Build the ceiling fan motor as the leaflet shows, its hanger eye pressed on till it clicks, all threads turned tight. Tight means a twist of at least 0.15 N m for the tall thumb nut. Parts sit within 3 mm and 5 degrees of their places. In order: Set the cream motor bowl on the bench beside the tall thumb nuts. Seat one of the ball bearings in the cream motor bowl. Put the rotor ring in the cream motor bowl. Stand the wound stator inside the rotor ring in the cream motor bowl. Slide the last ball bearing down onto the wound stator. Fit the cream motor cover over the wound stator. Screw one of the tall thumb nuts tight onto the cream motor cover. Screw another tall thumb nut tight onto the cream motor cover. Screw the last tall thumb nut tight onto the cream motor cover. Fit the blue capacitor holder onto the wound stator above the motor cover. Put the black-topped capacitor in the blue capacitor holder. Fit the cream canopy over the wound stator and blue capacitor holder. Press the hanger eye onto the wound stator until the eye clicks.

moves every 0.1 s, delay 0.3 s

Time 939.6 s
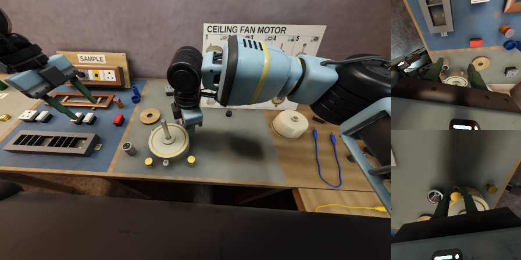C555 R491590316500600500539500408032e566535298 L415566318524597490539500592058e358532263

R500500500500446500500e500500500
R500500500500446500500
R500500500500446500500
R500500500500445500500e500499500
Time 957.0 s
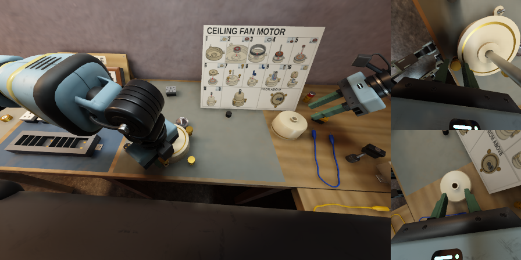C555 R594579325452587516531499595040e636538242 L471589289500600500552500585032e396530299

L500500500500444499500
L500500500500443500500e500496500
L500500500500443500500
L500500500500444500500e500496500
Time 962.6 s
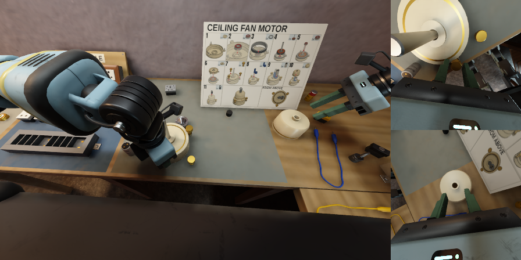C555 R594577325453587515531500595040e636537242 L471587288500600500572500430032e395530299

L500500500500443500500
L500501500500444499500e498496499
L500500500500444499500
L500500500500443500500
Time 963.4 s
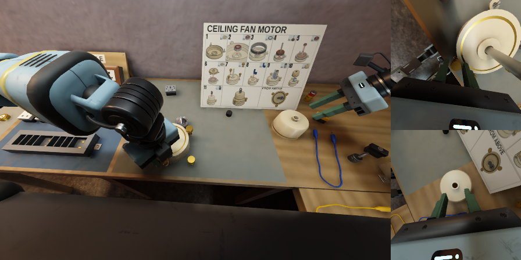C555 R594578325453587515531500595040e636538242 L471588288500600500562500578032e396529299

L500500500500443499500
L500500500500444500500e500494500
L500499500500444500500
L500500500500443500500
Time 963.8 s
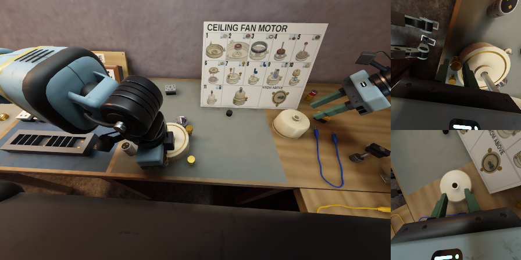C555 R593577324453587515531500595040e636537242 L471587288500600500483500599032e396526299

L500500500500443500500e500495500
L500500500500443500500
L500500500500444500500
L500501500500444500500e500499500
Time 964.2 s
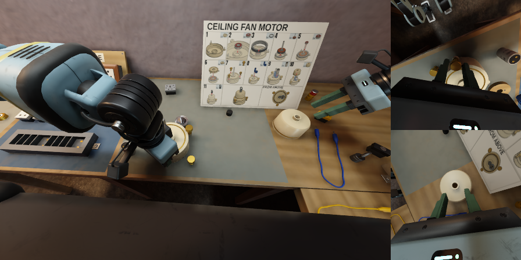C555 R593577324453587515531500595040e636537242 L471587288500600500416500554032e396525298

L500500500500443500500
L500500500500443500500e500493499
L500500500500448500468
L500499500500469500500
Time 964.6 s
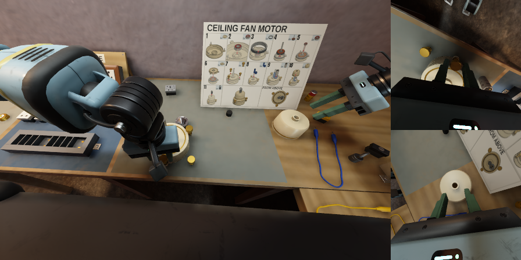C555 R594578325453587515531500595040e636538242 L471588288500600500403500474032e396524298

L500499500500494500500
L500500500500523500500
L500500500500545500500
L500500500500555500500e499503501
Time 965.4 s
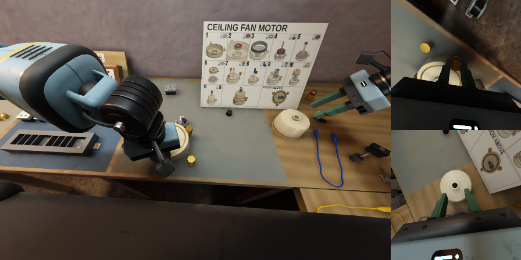C555 R593578325453587515531500595040e636538242 L471588288500600500402500480023e396524298

L500500500500557500500
L499500500501557500500
L500500500501556500500e500501500
L500499500500556501500
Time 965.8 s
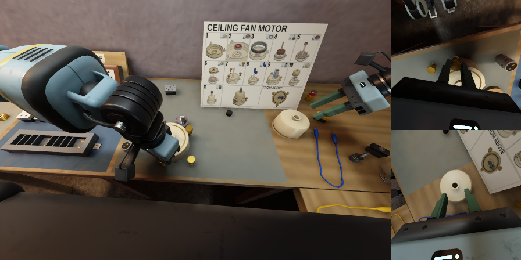C555 R593577325453587515531500595040e636537242 L471587288500600500419500559023e396525298

L500499500500557501500
L500499500501557500500
L500499500501557500500e499501500
L500499500500557500500
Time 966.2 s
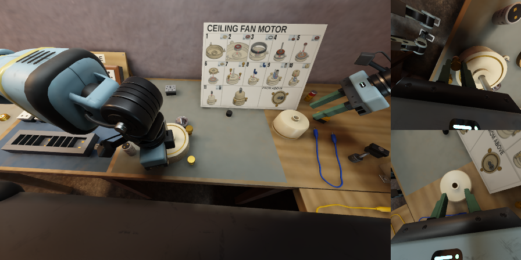C555 R594578325453587515531500595040e636538242 L471588288500600500490500599023e396527299

L500499500500557500500
L500499500501556500500e500501500
L500499500501556500500
L500499500500557500500
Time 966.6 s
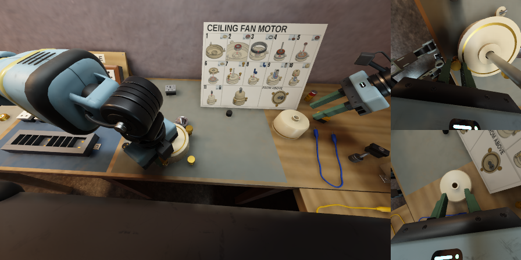C555 R593578325453587515531500595040e636538242 L471588288500600500567500574023e395528299

L500499500500557500500e500502500
L500499500500557500500
L500499500500557500500
L500499500500557500500e500501500
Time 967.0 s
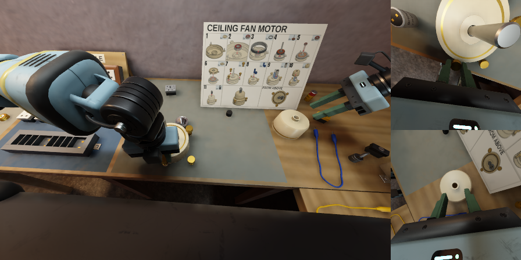C555 R593578325453587515531500595040e636538242 L471588288500600500600500500023e395530299

L500499500501557500500
L500499500501556500500
L500499500500552500500
L500499500500534501500e501499501
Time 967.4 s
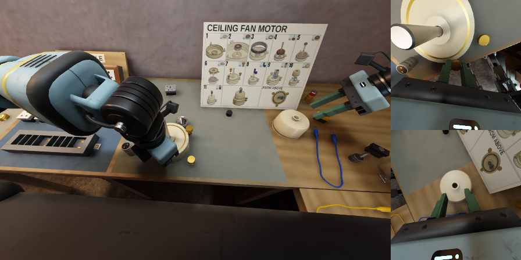C555 R593578325453587515531500595040e636538242 L471588288500600500567500426023e395531299

hold
hold
hold
L500499500500498500510
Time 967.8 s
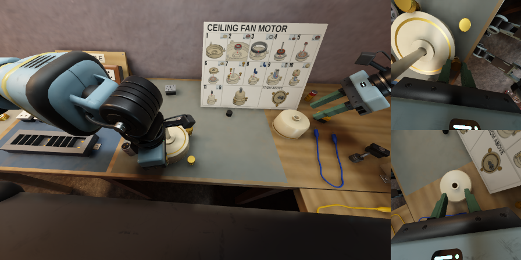C555 R593577324453587515531500595040e636537242 L471587288500600500513500401023e395531299

L500499500500493500509
L500500500500475500500
L500500500500457500500e500498500
L500500500500448500500
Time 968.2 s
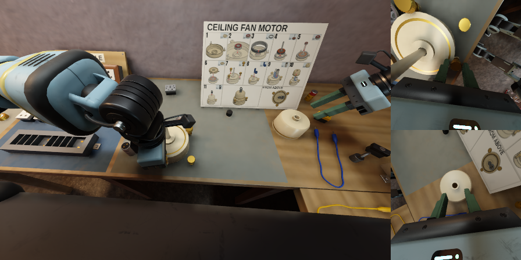C555 R593577324453587515531500595040e636537242 L471587288500600500515500401033e395531299

L500500500500446500500e500495499
Re500499499 L500500499500446500500
L500500500500446500500e500496500
L499501499499447500500
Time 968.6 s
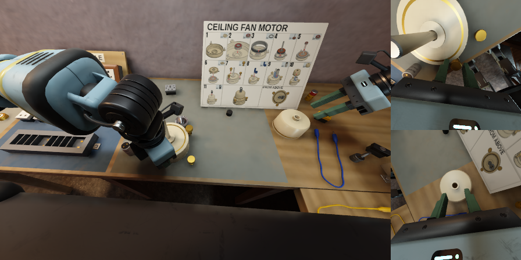C555 R593577324453587515531500595040e636538242 L471587288500600500570500428032e395530299

L500498501500447500500
L500500500500446500500e500498500
L500501500500446500500
L500500500500446500500e500494499
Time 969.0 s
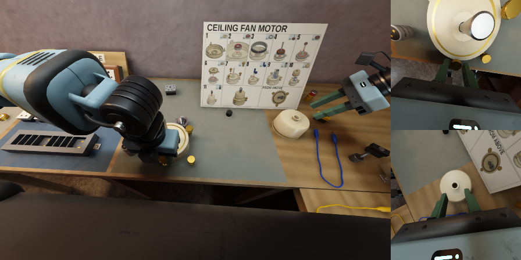C555 R593578325453587515531500595040e636538242 L471587288500600500600500499032e395529299

L500500500500446500500
L500500500500446500500
L500502499500446500500e500498501
Re501503499 L500499500501446500500
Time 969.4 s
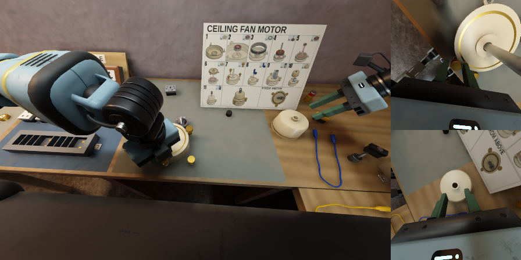C555 R594579325453587515531500595040e636539242 L471589289500600500570500571032e395530299

L500499500500446500500
L500498501500446499500
L500501500500446500500e500497500
L500500500500447500500
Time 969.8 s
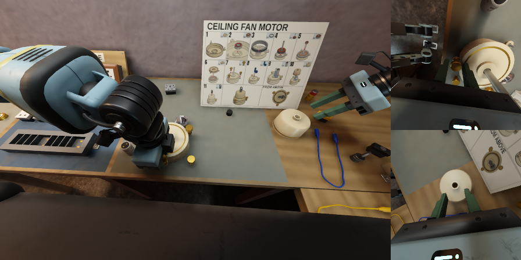C555 R593577324453587515531500595040e636537242 L471587288499600500499500600032e396526299

L500500500500447500500
L500501500500446500500e500496501
L500500500500446500500
L500500500500446500500
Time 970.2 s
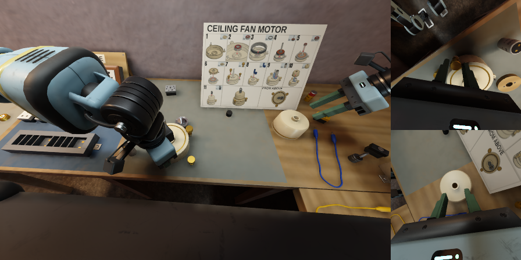C555 R593578325453587515531500595040e636537242 L471588288500600500428500569032e396526299

L500500500500450500488e500497500
L500500500500470500500
L500500500500495500500
L500500500500524500500
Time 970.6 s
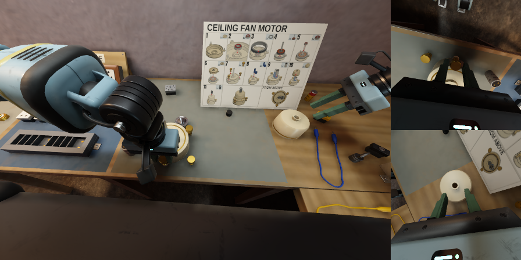C555 R593577325453587515531500595040e636537242 L471587288500600500400500498032e396525298

L500500500500545500500
L500500500500555500495e500500501
L500500500500557500500
L500500500500557500500
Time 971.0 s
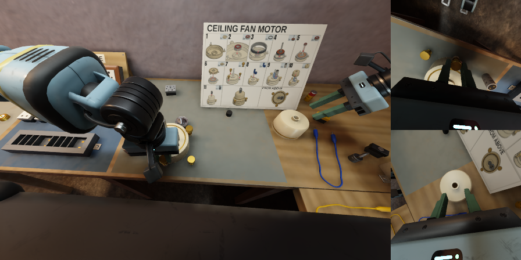C555 R594578325453587515531500595040e636537242 L471588288500600500400500505024e396525298

L500500500500556500500
L500500500501556500500e500501500
L500500500501557500500
L500500500500557500500
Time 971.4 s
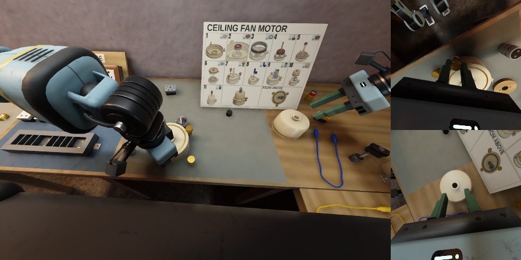C555 R593577325453587515531500595040e636537242 L471587288500600500436500577023e395526298

L500500500500557501500
L500500500500557501500e501501501
L500500500500557500500
L500500500500556500500
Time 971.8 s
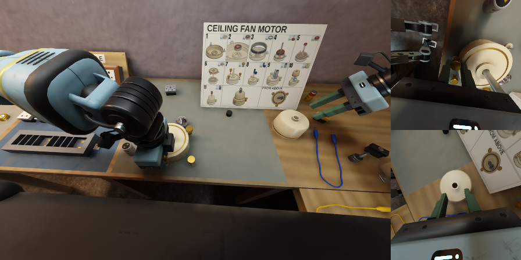C555 R594578325453587515531500595040e636537242 L471588288500600500514500599023e395527299

L500500500500556500500
L500500500500557500500e500501500
L500500500500557500504
L500500500500557500500
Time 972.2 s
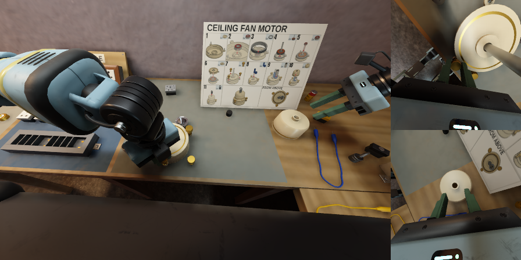C555 R593578325453587515531500595040e636537242 L471588288500600500582500557024e395529299

L500500500500555500490
L500500500500540500500e500499500
L500500500500527500500
L500500499500529500500
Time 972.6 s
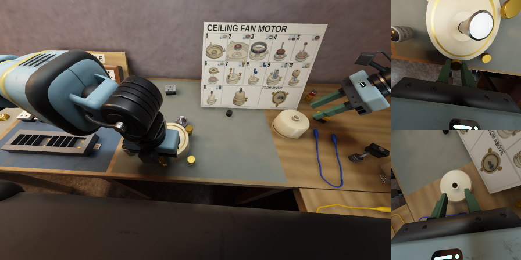C555 R593578325453587515531500595040e636537242 L471588288500600500598500478024e395530299

L500500500500535500500
L500500500500525500500
hold
hold
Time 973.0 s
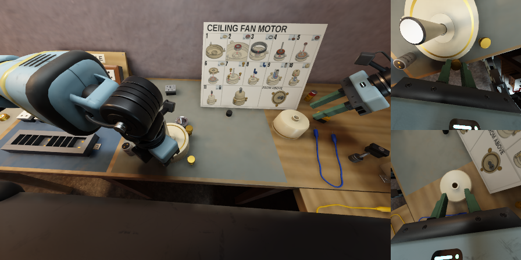C555 R593578325453587515531500595040e636537242 L471588288500600500577500436024e395530299

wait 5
L500501500500501500510
L500501500500501500509
hold
hold
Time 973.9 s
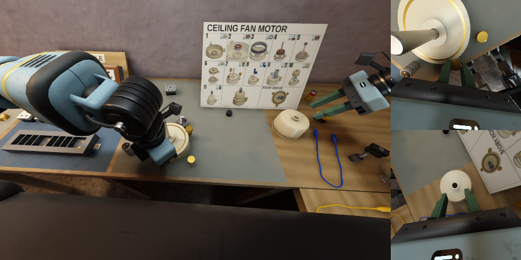C555 R593578325453587515531500595040e636537242 L471588288500600500567500425023e395531299

hold
hold
L500491500
L500483500500498500500
L501481500500492500500
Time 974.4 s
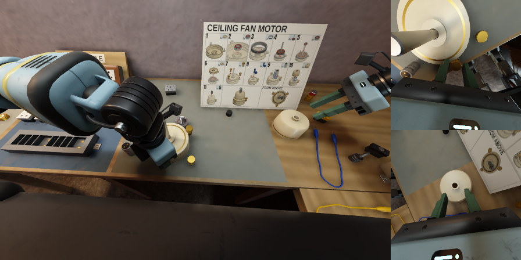C555 R593578325453587515531500595040e636537242 L471588288500600500566500425032e395531299

L503484500500486500500e502487500
L503490499500482500500e504487500
L504494499500480500508e504492501
L504496500500474500500e505495501
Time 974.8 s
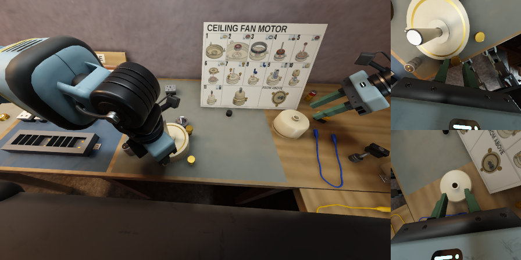C555 R593578325453587515531500595040e636537242 L472582288500600500572500430032e395528299

L505497500500466500500e506496502
L507499499500458500500e508493502
L508501498500451500500e508494503
L509501498500448500500e508493503
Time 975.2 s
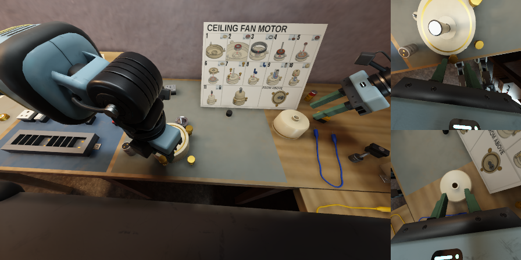C555 R593578325453587515531500595040e636537242 L473579288500600500591500459040e397524299

L509500499500447499500e508492502
Re500504500 L508502499500447500500e509492502
L509501499500447500500e510492502
L509501498500447500500e510493502
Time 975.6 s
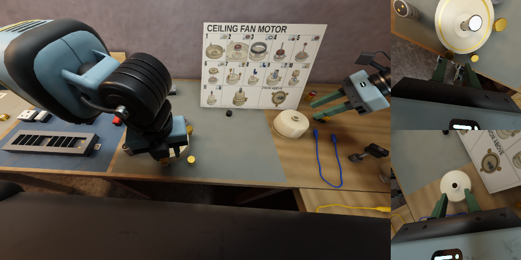C555 R594578325453587515531500595040e636537242 L477579287500600500596500529040e401521300

L509500499500447499500e508492501
L508501499500447499500e510490500
L508501499500447500500e509491501
L509500499500447500500e511492501
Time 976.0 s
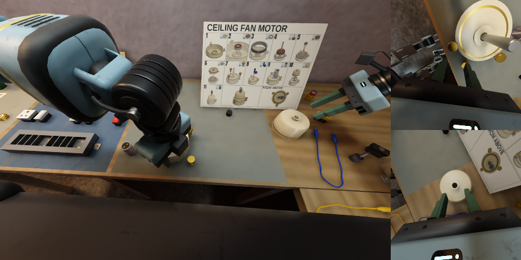C555 R593577325453587515531500595040e636538242 L480579287500600500547500588040e405518301

L509500499500449500500e510492501
L506501499500459500500e508493500
L504501499500471500500e506492499
L502500499500485500500e504495499
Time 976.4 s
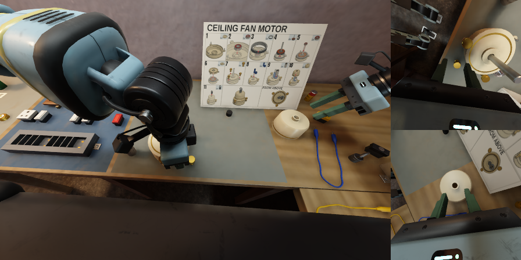C555 R593578325453587515531500595040e636538242 L484580286500600500472500596040e409514301

L501500500500495500500
L500500500
hold
L501501500
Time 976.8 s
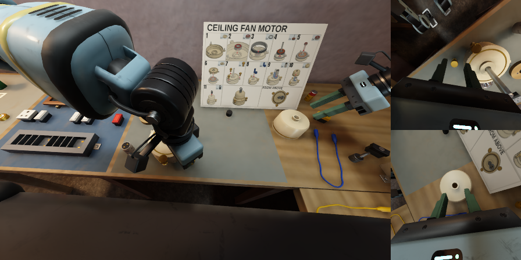C555 R593577325453587515531500595040e636537242 L486580286500600500440500580040e412511301

L504506503
L507513506
L511521510
L513526511
L510527508
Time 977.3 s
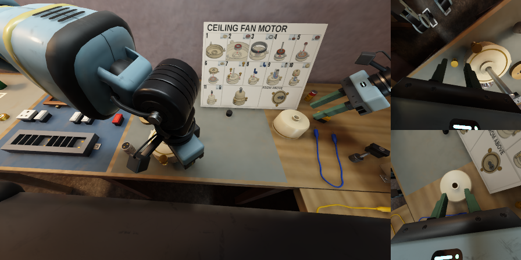C555 R593577325453587515531500595040e636538242 L487581286500600500440500580040e413512301

L505523505
L501517502
L500512500
hold
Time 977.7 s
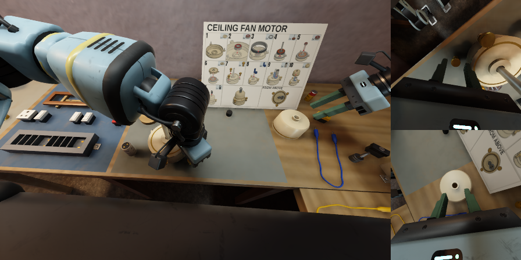C555 R593577325453587515531500595040e636537242 L491591290499600500440500580040e418518304

L500502500
L500501500500500499460
hold
hold
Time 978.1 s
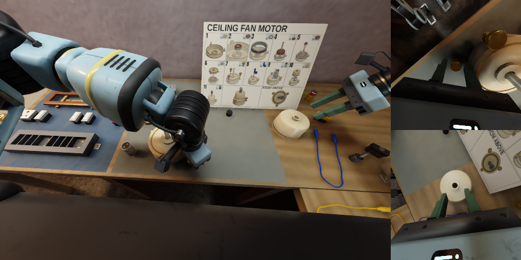C555 R593577325453587515531500595040e636538242 L491596291499600500440500580041e419521305

hold
hold
hold
L501492500
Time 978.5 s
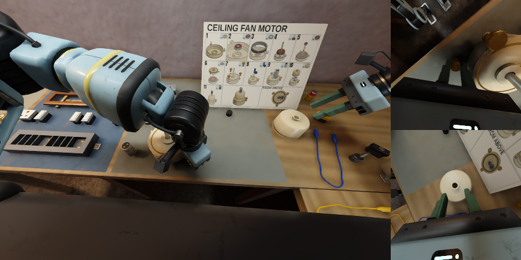C555 R593577325453587515531500595040e636538242 L491596291500600500440500580023e419522305

L501481500
L500467500e497477494
L499456501500499501500e495474493
L499451503500497501500e494474492
L498452507500494500500e491476491
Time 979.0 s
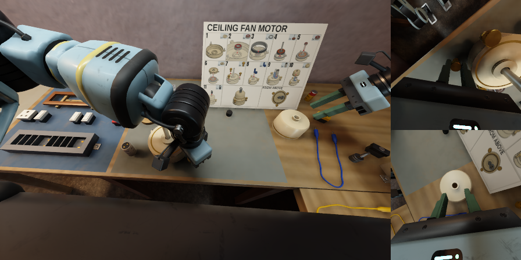C555 R593577325453587515531500595040e636537242 L492591291500600500440500580023e418520304

L496459512500488500500e491480491
L494467516500484500500e491483491
L493477519500481500500
L491485522500477500500
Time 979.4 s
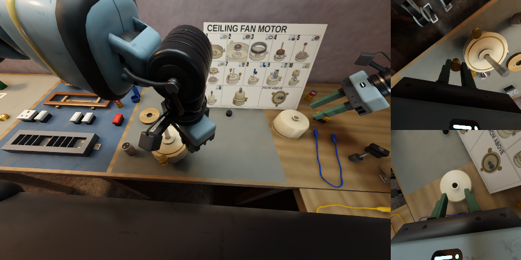C555 R594578325453587515531500595040e636537242 L491571293500600500434500576023e415509301

L488493530500469500500
L485498538500460500500
L482502542500453500500e491497496
L480504540501449501500
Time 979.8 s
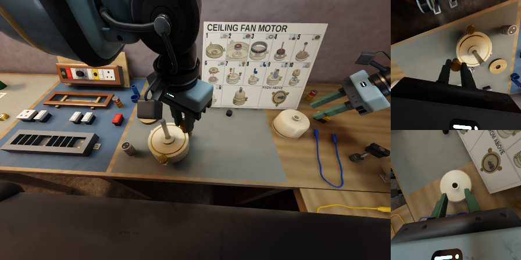C555 R593577325453587515531500595040e636538242 L488561301500600500414500551023e411503298

L479504530501448501500
L479504519501447500500
L478503507501447500500e484492490
L477505498500447500500e483490488
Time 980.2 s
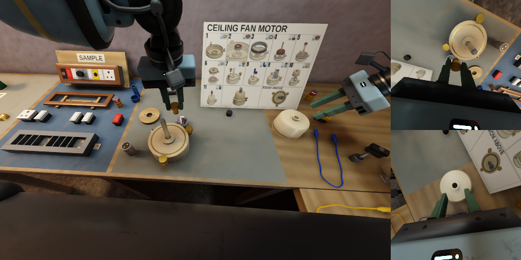C555 R593577325453587515531500595040e636537242 L480562318500600500401500483023e407503296

L477510492500447500500e482492488
L478517490500449500500e481496489
L483526492500460500500
L489532494500473500500
